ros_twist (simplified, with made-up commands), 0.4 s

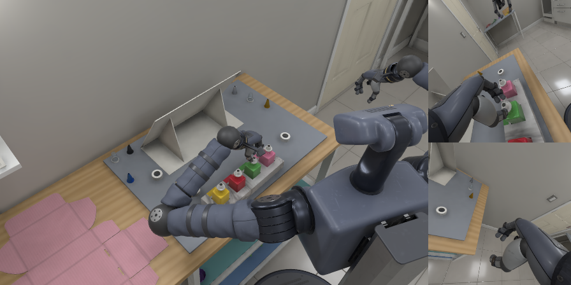R 490 -350 1112, 0 0 -100, 100 9 0, 41, tips 15 19 124, 24 75 126, 6 75 126, -10 40 66, -21 39 59. L 418 119 1008, -1 -14 -99, -60 79 -11, 19, tips 15 -27 124, 24 -61 125, 6 -61 125, -10 -43 56, -22 -41 52. Base. Camera -324 512 1985, 64 -21 -74, -31 -95 1

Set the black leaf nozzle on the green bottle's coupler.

right_twist: {linear: {x: 0.000, y: 0.000, z: 0.000}, angular: {x: 0.00, y: 0.00, z: 0.00}}
right_gripper: {position: 0.041}
right_thumb: {thumb_x: 0.000, thumb_y: 0.000, thumb_z: 0.000}
right_index: {index_x: 0.000, index_y: 0.000, index_z: 0.000}
right_middle: {middle_x: 0.000, middle_y: 0.000, middle_z: 0.000}
right_ring: {ring_x: 0.000, ring_y: 0.000, ring_z: 0.000}
right_little: {little_x: 0.000, little_y: 0.000, little_z: 0.000}
left_twist: {linear: {x: 0.097, y: 0.130, z: 0.130}, angular: {x: 0.18, y: 0.05, z: 0.75}}
left_gripper: {position: 0.032}
left_thumb: {thumb_x: 0.000, thumb_y: -0.001, thumb_z: 0.001}
left_index: {index_x: -0.003, index_y: -0.005, index_z: -0.001}
left_middle: {middle_x: 0.000, middle_y: -0.008, middle_z: 0.000}
left_ring: {ring_x: 0.001, ring_y: 0.004, ring_z: 0.008}
left_little: {little_x: 0.002, little_y: 0.002, little_z: 0.011}
cmd_vel: {linear: {x: 0.000, y: 0.000}, angular: {z: 0.000}}
